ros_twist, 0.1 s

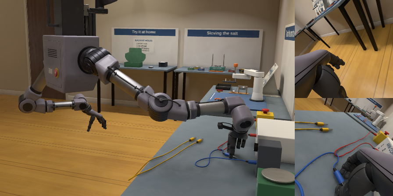R 468 -621 795, -4 5 -100, 74 67 0, 25, tips 15 26 124, 22 67 125, 5 65 125, -11 40 65, -27 37 59. L 298 334 688, 0 0 -100, -100 1 0, 96, tips 15 12 123, 26 -105 124, 5 -106 125, -16 -106 122, -40 -102 103. Base. Camera -580 -1458 1301, 57 80 -20, 82 -58 2

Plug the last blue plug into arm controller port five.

right_twist: {linear: {x: 0.000, y: 0.000, z: 0.000}, angular: {x: 0.00, y: 0.00, z: 0.00}}
right_gripper: {position: 0.019}
right_thumb: {thumb_x: 0.007, thumb_y: 0.034, thumb_z: -0.010}
right_index: {index_x: -0.001, index_y: -0.011, index_z: -0.005}
right_middle: {middle_x: 0.000, middle_y: -0.022, middle_z: -0.003}
right_ring: {ring_x: 0.000, ring_y: 0.000, ring_z: 0.000}
right_little: {little_x: 0.000, little_y: 0.000, little_z: 0.000}
left_twist: {linear: {x: 0.000, y: 0.000, z: 0.000}, angular: {x: 0.00, y: 0.00, z: 0.00}}
left_gripper: {position: 0.096}
left_thumb: {thumb_x: 0.000, thumb_y: 0.000, thumb_z: 0.000}
left_index: {index_x: 0.000, index_y: 0.000, index_z: 0.000}
left_middle: {middle_x: 0.000, middle_y: 0.000, middle_z: 0.000}
left_ring: {ring_x: 0.000, ring_y: 0.000, ring_z: 0.000}
left_little: {little_x: 0.000, little_y: 0.000, little_z: 0.000}
cmd_vel: {linear: {x: 0.000, y: 0.000}, angular: {z: 0.00}}
